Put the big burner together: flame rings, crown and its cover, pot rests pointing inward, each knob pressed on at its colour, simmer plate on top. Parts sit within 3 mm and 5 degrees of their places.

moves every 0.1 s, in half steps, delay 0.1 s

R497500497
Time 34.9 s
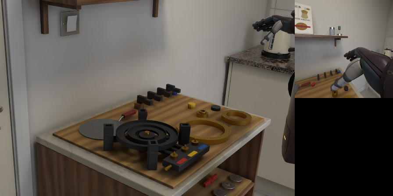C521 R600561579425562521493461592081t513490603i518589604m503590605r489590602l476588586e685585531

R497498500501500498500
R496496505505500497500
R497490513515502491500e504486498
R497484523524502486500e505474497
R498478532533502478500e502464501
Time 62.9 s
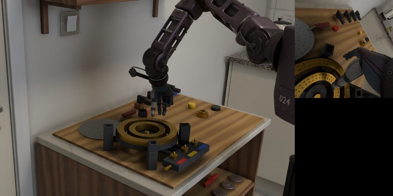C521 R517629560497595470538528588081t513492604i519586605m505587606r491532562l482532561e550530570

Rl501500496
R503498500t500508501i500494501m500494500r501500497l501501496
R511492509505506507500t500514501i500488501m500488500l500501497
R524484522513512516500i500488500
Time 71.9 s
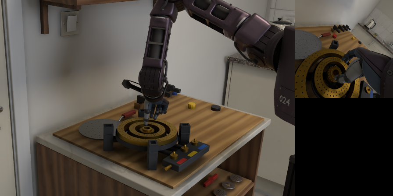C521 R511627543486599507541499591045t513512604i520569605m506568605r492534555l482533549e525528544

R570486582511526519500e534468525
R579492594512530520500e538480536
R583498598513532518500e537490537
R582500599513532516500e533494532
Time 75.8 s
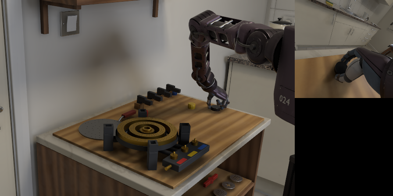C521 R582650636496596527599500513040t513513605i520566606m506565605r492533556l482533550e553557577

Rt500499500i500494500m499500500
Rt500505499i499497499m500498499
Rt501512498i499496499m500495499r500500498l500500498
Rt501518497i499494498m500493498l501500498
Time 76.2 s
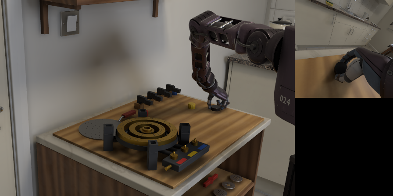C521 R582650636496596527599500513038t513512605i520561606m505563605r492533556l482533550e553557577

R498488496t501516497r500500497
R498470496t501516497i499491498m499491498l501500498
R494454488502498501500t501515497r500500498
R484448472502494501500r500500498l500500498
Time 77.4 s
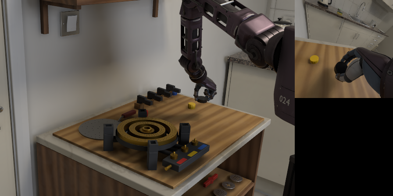C521 R561631608490596526593500536035t512515604i520562605m505562605r492533549l482533544e542527563

R423482397500476500500
R425486399500478500500
R425488399500478500500r499501499l500501499
R425490399497478500500
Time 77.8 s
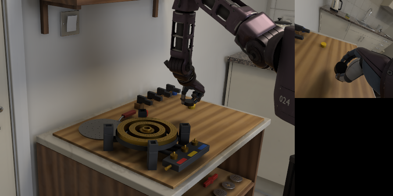C521 R545628587486596525586499551035t512515604i520562605m505562605r492534548l482534543e538521556

R425492399497478500500
R425494399500478500500e470512476
R425496399500476500500m501492498r500501499e463518470
R425498399499476502500e459520462
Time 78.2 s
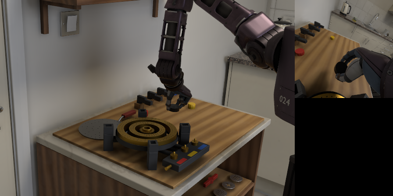C521 R530626567483596522577499564035t512515604i520562605m505562605r491535547l482535542e534522551

R425502402499478502500e457522455
R430506405499480502500e454522448
R443508421497482500500e462520452
R458510443497486500500
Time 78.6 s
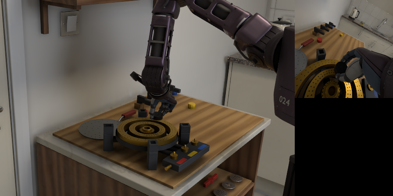C521 R515626547479596520566499575035t512514604i520562605m506562605r491536547l482535542e525526542

R473508466499492502500
R488502483
hold
hold
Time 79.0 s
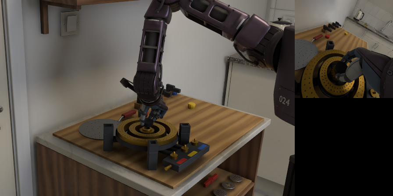C521 R508628539478596518561500579035t512514604i520562605m506562605r491536547l482535542e520528536

hold
R501500498
R501500498498500499500
R502504501497500495500
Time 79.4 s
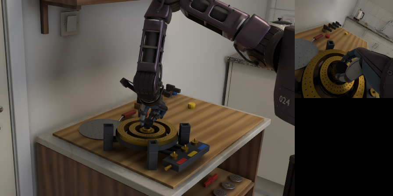C521 R508628539478596517561500579035t512514604i520562605m506562605r491536547l482535542e520528536

R502508504495500491500
R502512504495500491500
R503516503496498492500
R503518500
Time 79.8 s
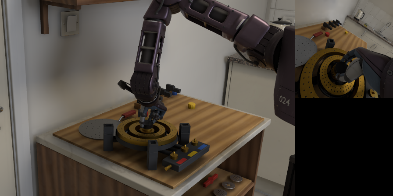C521 R508630540483598514561499579035t512514604i520562605m506562605r491536547l482535542e520529537

R503516500498500499500t501512498i499494499m500494498
R501510498t500504500i500498500m500498500
Rt500499500i500501500m500501500
Rt500497500i500503500m500503500
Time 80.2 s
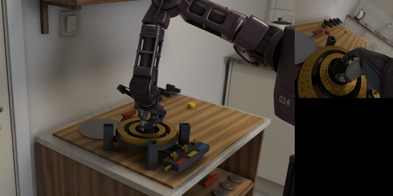C521 R508633540485598513561499580036t512513605i520562605m506563605r491536547l482535542e519532537

Rt500496500i500505500m500505500
hold
Rt500498500i500503500m500503500r500500501l500500501
Ri500502500r500499505l500499502
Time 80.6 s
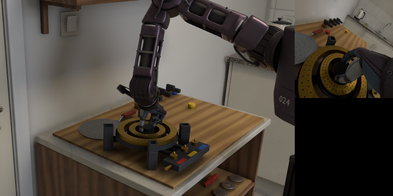C521 R508633540484598513561499580045t512510605i520567605m506568605r491536547l482535542e519532537

Rr500499504l501498505
Rt500501500l500499503
Rr500498503
Rm499500500r500498503l500500501
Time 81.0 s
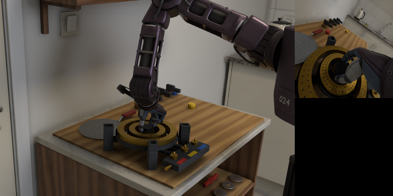C521 R508633540484598513561499580046t512510605i520568605m506568605r492535551l482533546e519532537

hold
Rr500500502l500500501
Rl500500501
R503498500l500500501
R504500501r500501501l501500501
R506500499l501500501
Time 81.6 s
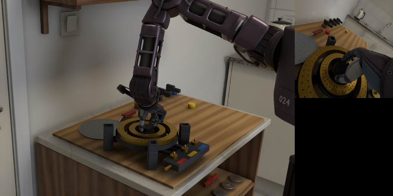C521 R508633540484598513561499580046t512510605i520568605m505568605r492533554l481533548e519532537

Rl500500501
Rl500500501
hold
hold
R503478500
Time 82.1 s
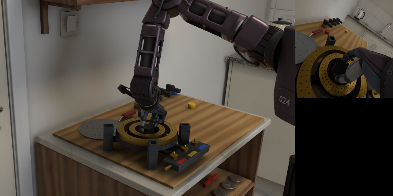C521 R509633540484598513561499579046t512510605i520568605m505568605r492534555l482533549e519532537

R502460501t500506500i500494500m500494500l500499501
R502456517503500503500t500502500i500499500m500499500
R502460540507500508500t501508499i499496499m500496499r500500499l501500500
R501466572510500513500t500504500i500495500m500495500r500500501
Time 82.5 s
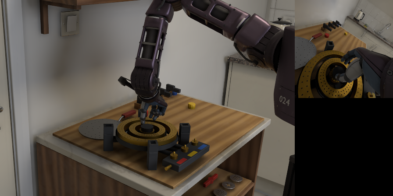C521 R509627541484598513561499580039t512513605i520565605m505565605r492534555l482533550e522527540

R498472598513500516500t500504500i500495500r500500501e538474538
R499480617513500516500t500503500i500496500m500496500e538480538
R500486625513500516500t500501500i500499500m500499500r500500499e535486536
R500492628512500514500t500507499i500497500m500497499r500500498e531496535
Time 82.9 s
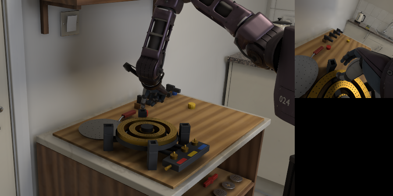C521 R508621563473594521561500580029t513519604i520560605m505560605r492534556l483533550e530522547

R497498631510500513500t500502500i500499500m500499500r500500499e525504533
R496504630508500509500t500507499i499496500m500496499r500500499l500500499e521514532
R496508630508500506500t500501500i500499500m500499500r500500501l500500501e515524533
R496512630505500504500t500507498i500496499m500496499r500500499l500500499e512536536
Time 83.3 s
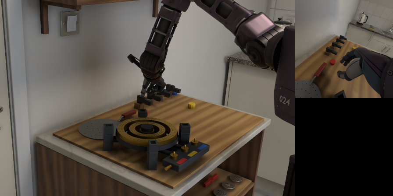C521 R507621586467591525561500579023t513522604i520558605m505558605r492534555l483533549e536522554

R496516630t500497501i500501500m500501501r500500501l500500501e511544537
R496524623500500500500t500496501
R497530613498500499500
R498530583
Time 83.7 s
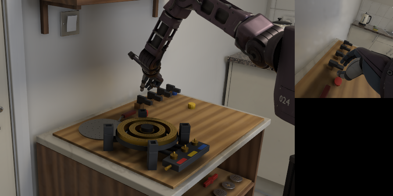C521 R506626615466590526561500579023t513522604i520557605m505558605r492534556l482533550e538530562

R497524554501500498500
R499514527
R500506510
hold
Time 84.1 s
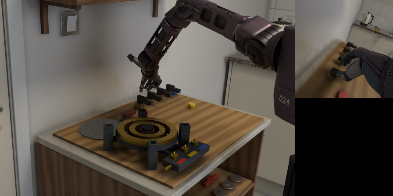C521 R505630625467591526561500579024t513521604i520558605m505558605r492534556l482533550e540540567

hold
R501498498
hold
R501506498
R500518497499500502500
R501530496
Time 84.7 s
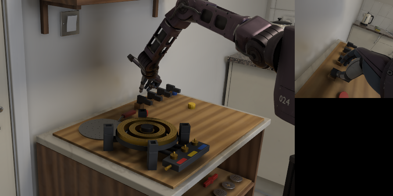C521 R505631625467591526561500579024t513521604i520558605m505558605r492534556l482533550e540541567

R499536494
R500534497t500505500i500496500m500495500
R500530497
R500520497t500505500i500496500m500494500
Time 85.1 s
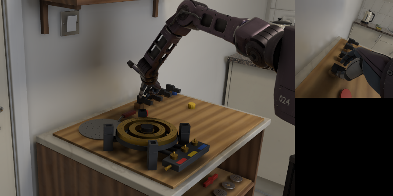C521 R505638625466591526561500579023t513522604i520557605m505557606r492534556l482533550e542547569

R503510497t500504500i500496500m500494500
Rt500504500i500496500m500494500
Rt500502500i500495500m500500499
R500498497t500499500i500495500
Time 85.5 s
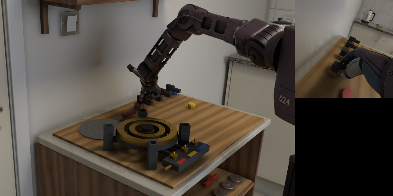C521 R505641625466591526561500579012t513527605i520552605m505551606r492534556l482533550e543550570

Rt500505498i500499499m500496498
Rt501514496i499496498m500491498r500500498l500500498
Rt502521492i499493496m500489496
Rt502522491i498490496m499489495r500500497
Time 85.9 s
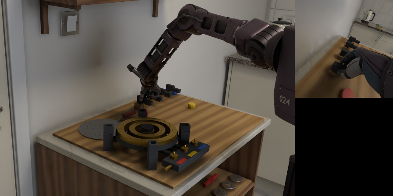C521 R505641625466591526561500579011t513527605i520550605m505550605r492534556l482533550e543551570

Rt502521492m499488495l501500498
R499498494r500500498
Ri499491497r500500498l501500498
Rm500488494r500500498l500500498
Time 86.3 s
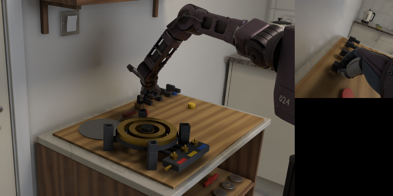C521 R505641625466591526561500579009t513529604i519550605m505550606r492534552l483533547e543551570

hold
R500498497r500500498l500500498
R500494497
R500478497
R498458496r500501498l500501499
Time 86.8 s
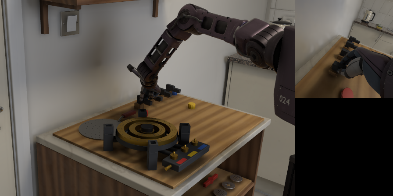C521 R505640625466591525561501579009t513529604i520550605m507550606r492533549l482533544e542550570

R498444490500498500500
R498440480500494500500
R492438455500486500500
R485440426500478500500
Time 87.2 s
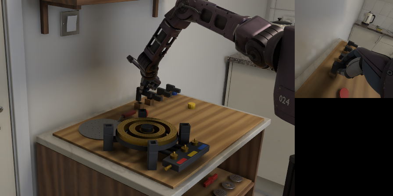C521 R504630623465591524559501581009t513528604i520550605m507550605r492534548l482534543e540540567

R478448400500474500500m498488494r499501499l500501499
R475456388500472500500
R471464379500470500500
R471470377500468500500
